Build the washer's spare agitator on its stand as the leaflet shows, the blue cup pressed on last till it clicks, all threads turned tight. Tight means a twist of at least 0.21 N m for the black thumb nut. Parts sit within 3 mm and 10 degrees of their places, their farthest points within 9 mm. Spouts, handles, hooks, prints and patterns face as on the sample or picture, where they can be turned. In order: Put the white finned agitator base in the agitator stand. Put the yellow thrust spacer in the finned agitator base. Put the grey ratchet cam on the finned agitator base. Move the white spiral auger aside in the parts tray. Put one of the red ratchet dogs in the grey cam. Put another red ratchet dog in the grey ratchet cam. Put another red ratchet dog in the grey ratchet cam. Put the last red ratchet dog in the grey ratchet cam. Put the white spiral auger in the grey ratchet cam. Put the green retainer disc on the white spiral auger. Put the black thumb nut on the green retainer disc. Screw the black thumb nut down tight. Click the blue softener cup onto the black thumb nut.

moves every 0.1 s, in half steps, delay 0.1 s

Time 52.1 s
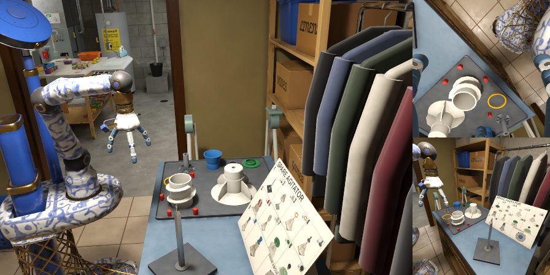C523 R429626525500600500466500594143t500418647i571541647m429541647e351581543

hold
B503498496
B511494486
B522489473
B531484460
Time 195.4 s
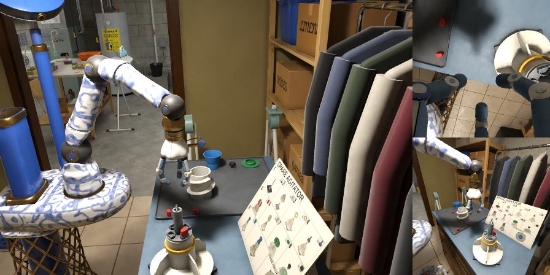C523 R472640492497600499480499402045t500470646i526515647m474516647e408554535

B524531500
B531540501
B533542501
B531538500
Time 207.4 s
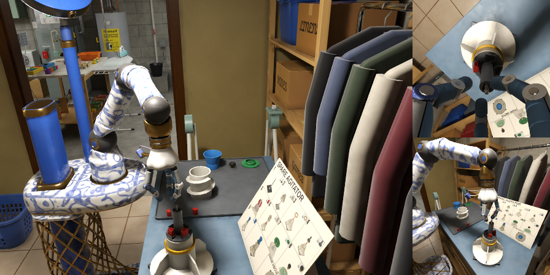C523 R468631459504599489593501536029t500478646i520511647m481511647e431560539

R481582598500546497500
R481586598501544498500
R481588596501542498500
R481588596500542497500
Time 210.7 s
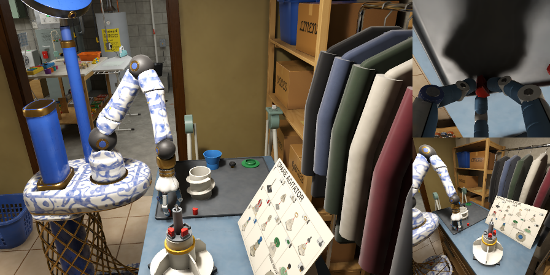C523 R456693524497599485578493438016t500485647i515508647m487508647e437560569

Rt500502499i497498498m504498498
Rt500506497i491495495m510494494
Rt500511493i485491490m515491489
Rt500513493i483491490m517491489
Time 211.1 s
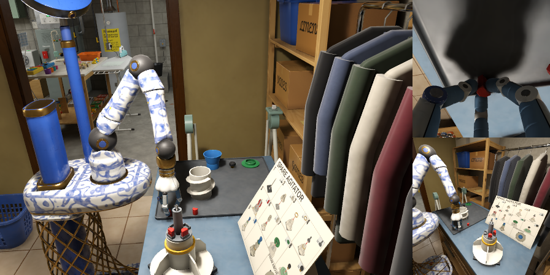C523 R456693524497599485578493438012t500487647i513507647m489506647e437560569

Rm516492490
Rt500511494m515492491
Ri484491490
hold
R500498500
R500486500
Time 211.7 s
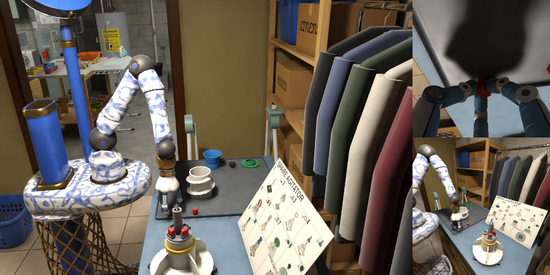C523 R456693524497599485578493438010t500488646i513507646m490505646e437560569

R501468496
R505442481501498498500e463478516
R513422462501494498500
R524414442503492500500
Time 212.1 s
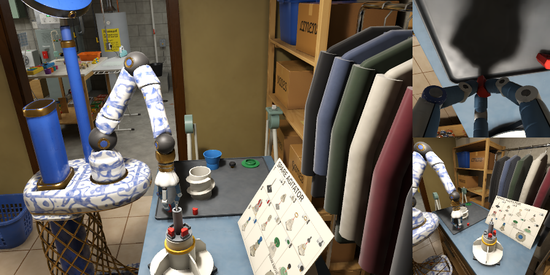C523 R457684522498599485579492439010t500488646i513507646m490505646e432557571

R533414426502492501500
R543422413502490501500
R549434406502488501500
R556448401503488500500
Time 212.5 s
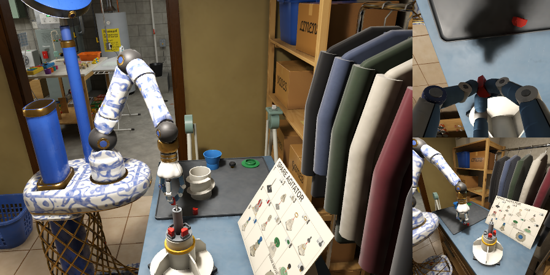C523 R464667506499599487583494445010t500488646i513507646m490505646e427554567

R559456401503488500500
R560460399503486497500i484490490m515493491
R558462398503486497500
R551458397503486497500
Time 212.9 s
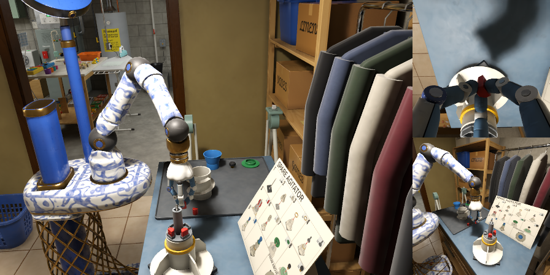C523 R477658485501600490588495453010t500488646i513507646m490505646e437560556

R541454399501486498500e537544430
R519452404501488498500e522538433
R502460416503490497500e508530437
R495486447501492496500
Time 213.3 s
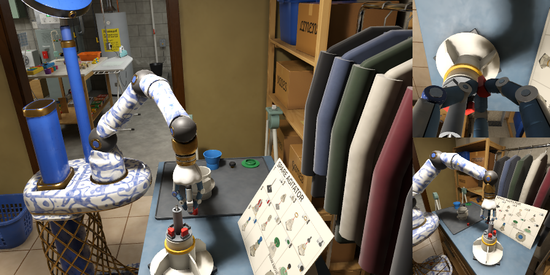C523 R483649465502600493592496461010t500488646i513507646m490505646e444569541

R498514477
R501518496
hold
hold
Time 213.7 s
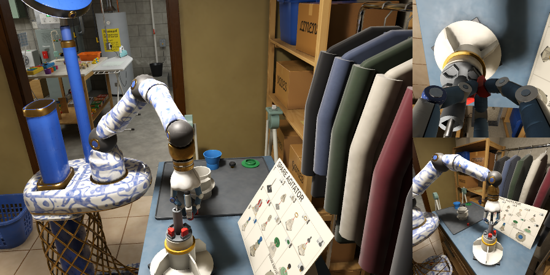C523 R483650460503600494593494463010t500488646i513507646m490505646e445572535

R499500502
hold
hold
R494504495499498502500
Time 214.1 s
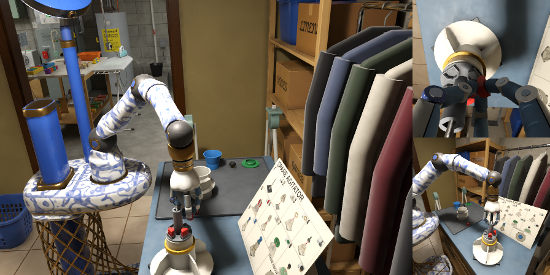C523 R483651460504600493593494463010t500488646i513507646m490505646e445572536

R488510493499496502500
R485514493500494500500
R485516493500494500500
R491518495m515494492
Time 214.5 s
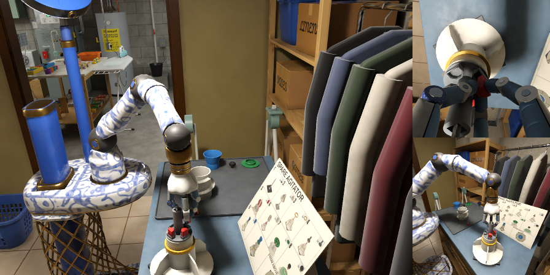C523 R480653459503600493594494466010t500488646i513507646m490505646e444571535

R497518497
R500518500
R500516500
hold
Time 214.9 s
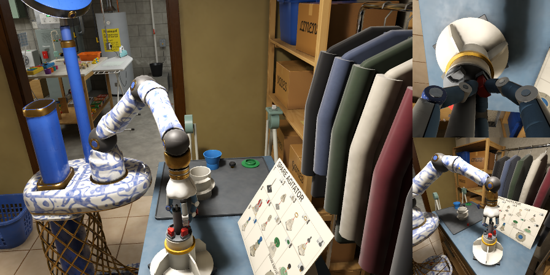C523 R479656458503600493594495467010t500488646i513507646m490506646e445572534

hold
hold
Rt500509496i487493493m511495494
Rt500503499i496497498m504498498
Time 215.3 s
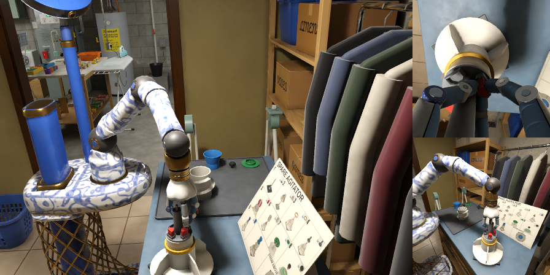C523 R479657458503600493594495467010t500488646i513507646m490506646e445572534

R502500501t500499500i501500500m499500500
R503498503t500499500i501500500m499501500
R503488503t500498500i501501500m499501500
R502476501t500498500i502501500m498501500
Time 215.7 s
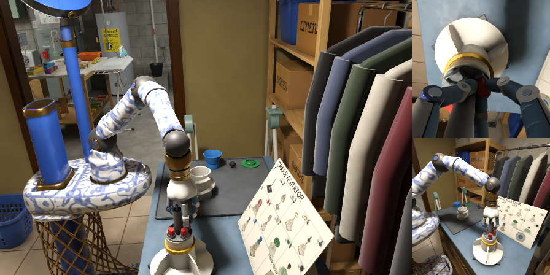C523 R480657458503600493594495467014t500486646i515508647m488507647e445572534

R499468502t500497499i503502499m497502499
R497466500i502501499
R498476499t500498500i501501500m497502500
Rt500498501
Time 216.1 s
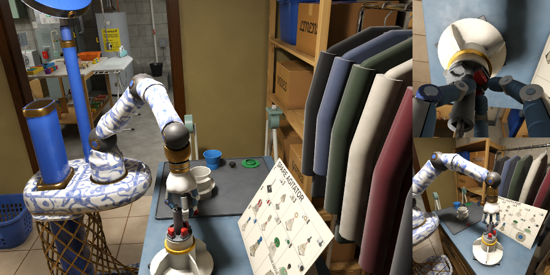C523 R480650458503600493594494467019t500483645i517509646m486508646e443571535

R500500500m498501501
hold
Rt500499500
R500502503496498499500
R499502504490498500500
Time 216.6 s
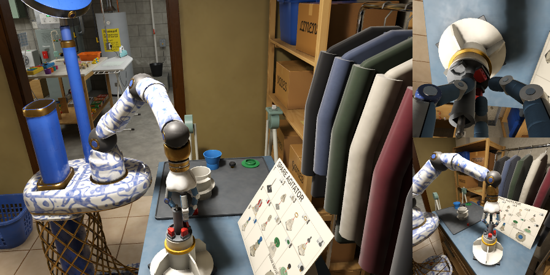C523 R480650458503600493594494467022t500481646i517509647m484509647e443571535

R498504512480496499500
R497504513474494500500
R499506514472494500500
R498506512472494500500
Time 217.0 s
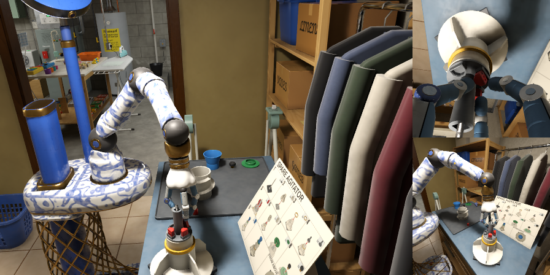C523 R479651460504598479595490472023t500481646i517509647m484509647e442567542

R499508514472494500500
R497508513472494500500
R498508509477496499500
R499510504484498500500
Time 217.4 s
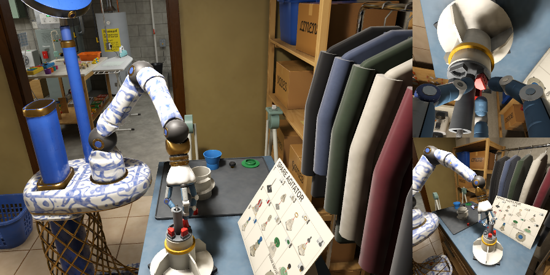C523 R479653462506591460596484479023t500481646i517509647m484509647e440563553

R500512497492498501500
R501514493
R502516491
R502514491
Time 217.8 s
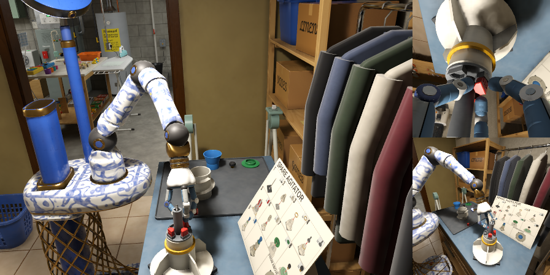C523 R479655461506589455597483480023t500481646i517509647m484509647e441563555

hold
hold
hold
R500500500
Rt500502500i497499500m502499500
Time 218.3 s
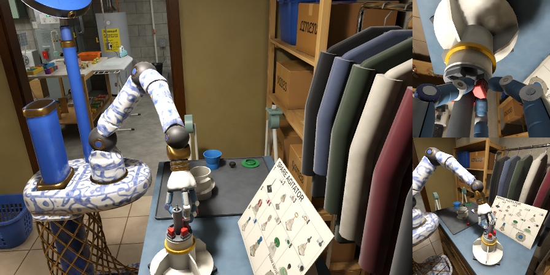C523 R479657461506589455597483480023t500481646i517509647m484509647e442564554

R497498500t500504500i496498500m504498500
R496496502t500504500i496498500m504497500
Rt500504500i496497500m505497500
Rt500504500i496497500m505497500
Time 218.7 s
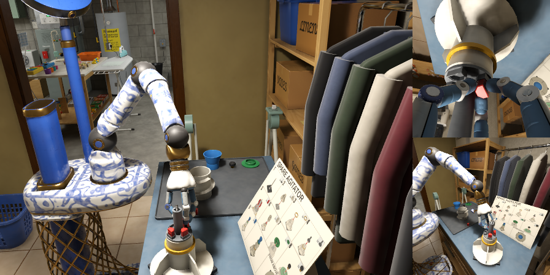C523 R479656461506589455597483480016t500484646i514508647m487507647e442564554

R498500499t500502500i499500500m501500500
Rt500503498i494497497m506497497
Rt500507496i489494493m511494493
Rt500510495i486491491m515491491
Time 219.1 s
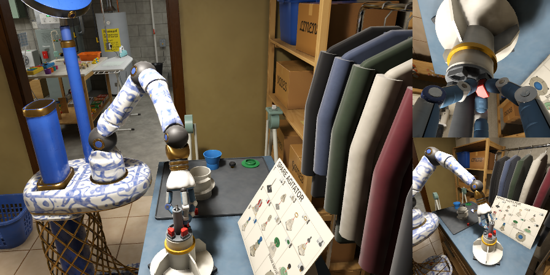C523 R478656461506589455597483480013t500486646i512507647m488507647e442564554

hold
Ri487493492m513493492
hold
R501496498505502504500e508508499
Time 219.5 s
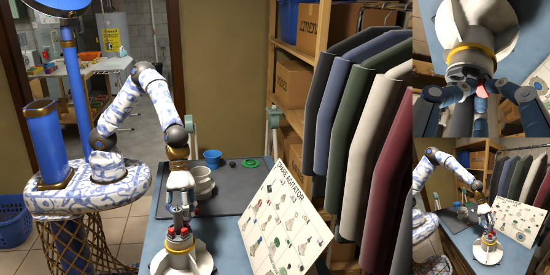C523 R479656461506589455597483480011t500486646i512506646m489506646e442564554

R503492497511502506500e512512492
R504490495518504510500
R504490493524506512500
R505494491527506512500
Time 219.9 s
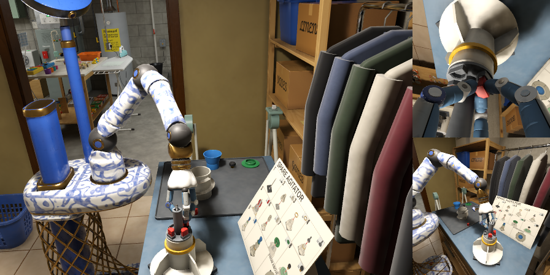C523 R479655460501593463597490477011t500486646i512507646m489506646e444566552

R506498489528506513500
R506498492528506513500
R506500492527506514500
R504500493522504511500
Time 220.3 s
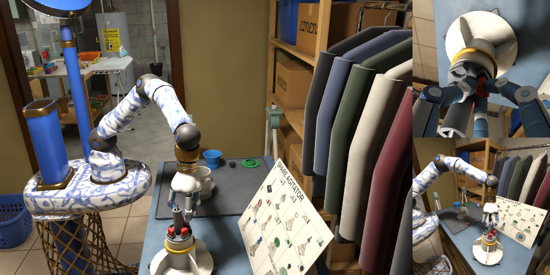C523 R480654459490598483596504472011t500486646i512507646m489506646e448573541

R501500496515504507500
R500500500507502504500
R502500501
hold
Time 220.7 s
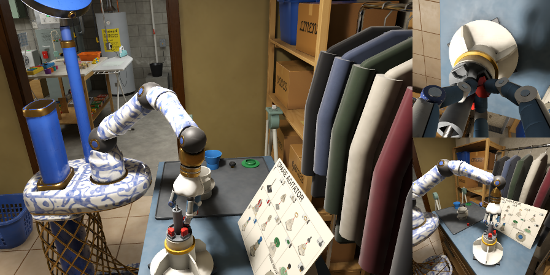C523 R480655459485599492595512471011t500486646i512507646m489506646e450578534

hold
hold
R500500500503496500500
R498500499504492501500
R498500499509488502500
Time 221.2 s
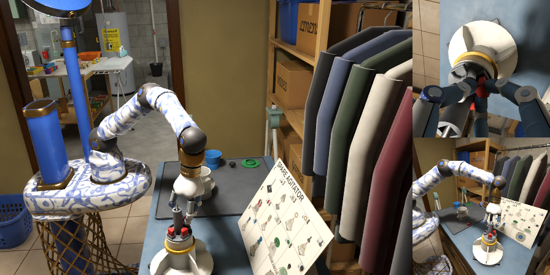C523 R480655459486599493595512473011t500486646i512507646m489506646e450579533

R498500499510484500500
R498504499507486501500
R498506499504492501500
R500510500
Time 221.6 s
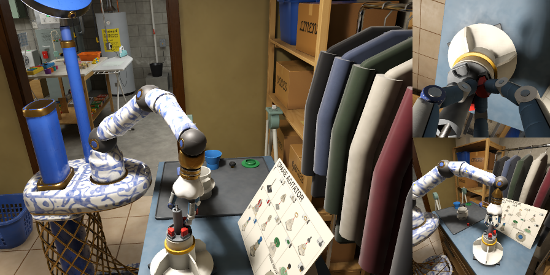C523 R480655459485599497597514482011t500487646i512507646m489506646e449580530

R500510500
R500508500
hold
hold
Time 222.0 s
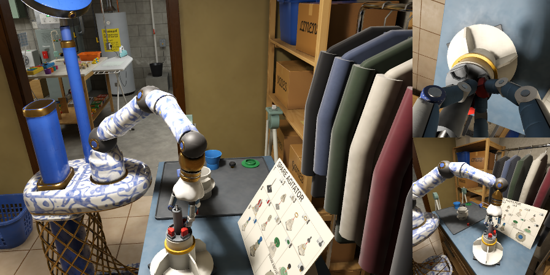C523 R480657459485599498597515483011t500487646i512507646m489506646e450580530

hold
Rt500505498i493496497m507497497
Rt500499500i499500500m501500500
Ri501500500m499500500
R502500501t500498500i501501500m499501500
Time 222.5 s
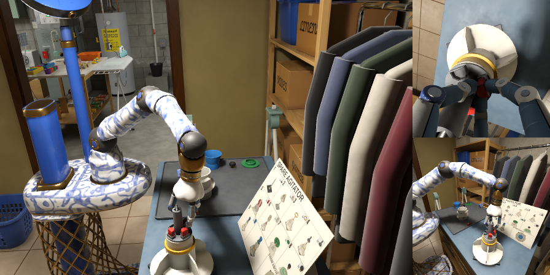C523 R480657459485599498597514483013t500486646i513507647m488506647e450580530

Rt500498500i502501499m498501499
Rt500497500i502501499m498501499
Rt500497500
Rt500498500
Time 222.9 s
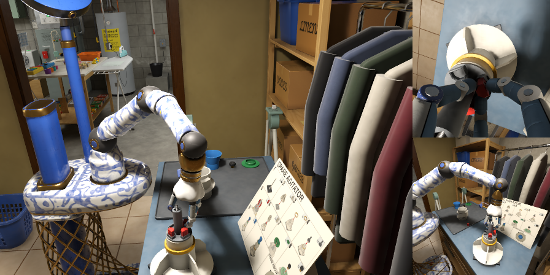C523 R480657459485599498597514483017t500483646i515508646m486507646e450581530

hold
hold
R500496500t500499500i501501500m499501500
R501492498
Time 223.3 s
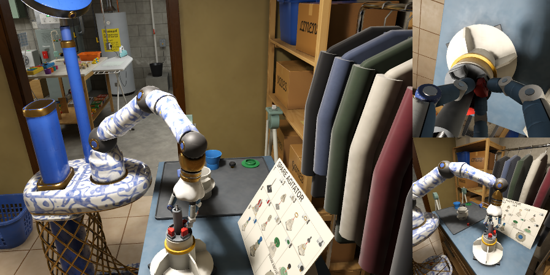C523 R480657459485599498597514483019t500482646i515509646m485508646e450580530

R501486498
R500480500
R499470502
R500468500
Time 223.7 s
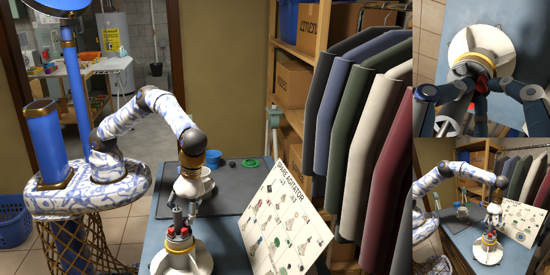C523 R480654459485599498597514483021t500481646i516510646m485508646e449580530

R500478500
hold
hold
hold
R506502508498506499500t500497500i503501500m496502500
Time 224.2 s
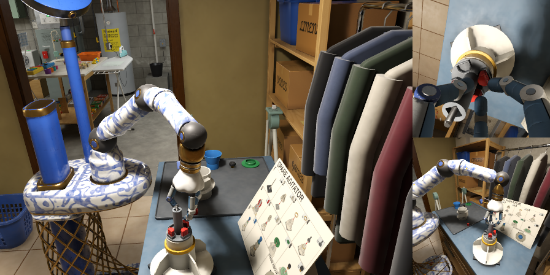C523 R481650459485599498597514483021t500481646i516510646m485508646e448579530

R514502517497514497500m496503501
R529504534494528498500i503501501
R538508552493542496500
R538512570489556494500e518488566
